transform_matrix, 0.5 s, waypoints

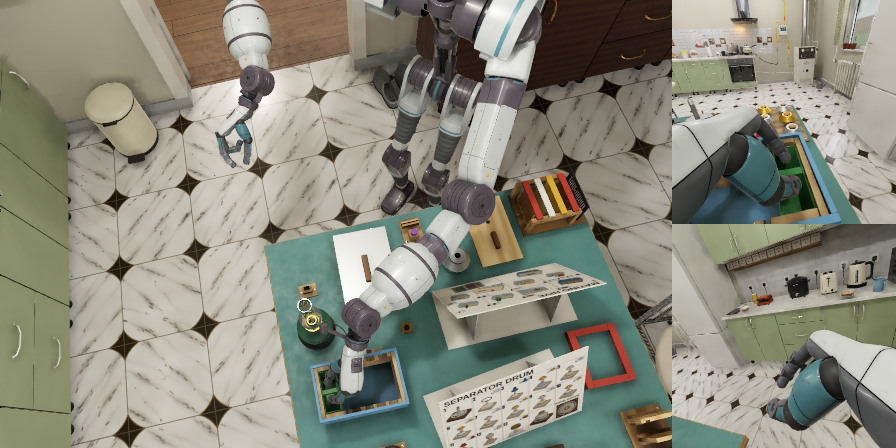R 616 -372 246, 50 50 -70, 72 -70 1, 4, tips 30 36 153, 30 79 155, 8 43 95. L 1033 249 121, 44 -26 -86, -64 -76 -10, 6, tips 30 -36 154, 30 -81 155, 7 -43 95. Base. Camera 1100 423 1661, -30 -27 -92, -54 84 -7
right matrix: 0.486 0.717 0.500 0.616 0.510 -0.697 0.503 -0.372 0.710 0.011 -0.705 0.246; gripper: 0.004; thumb: 0.030 0.036 0.153; index: 0.030 0.079 0.155; middle: 0.008 0.043 0.095
left matrix: 0.630 -0.639 0.442 1.033 -0.594 -0.762 -0.258 0.249 0.501 -0.100 -0.859 0.121; gripper: 0.006; thumb: 0.030 -0.036 0.154; index: 0.030 -0.081 0.155; middle: 0.007 -0.043 0.095
base: 0.000 0.000 0.000

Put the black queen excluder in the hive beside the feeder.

right matrix: 0.350 0.865 0.360 0.674 0.614 -0.502 0.609 -0.215 0.707 0.009 -0.707 0.278; thumb: 0.030 0.037 0.153
left matrix: 0.593 -0.657 0.465 0.901 -0.576 -0.750 -0.326 0.291 0.563 -0.074 -0.823 0.213; middle: 0.007 -0.043 0.096
